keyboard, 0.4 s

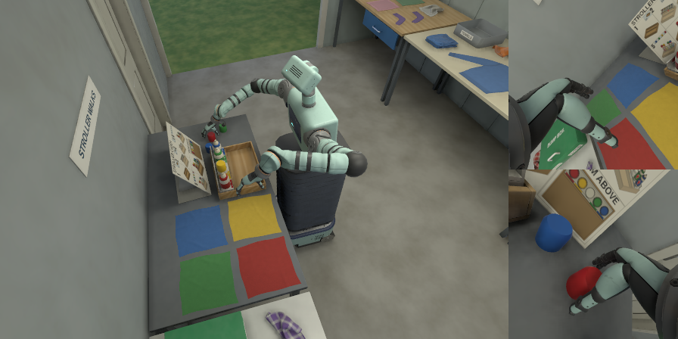R -380 1318 1403, 0 100 1, -97 0 -25, 81, tips 13 -8 104, 18 86 105, 4 86 105. L -78 959 687, 0 100 0, 97 0 23, 81, tips 13 10 103, 18 -89 104, 3 -90 105. Base. Camera 1356, -5 77 64, 100 7 0

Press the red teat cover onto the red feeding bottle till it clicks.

R> x16 thumb 0 8 0 index 0 -7 0 middle 0 -7 0
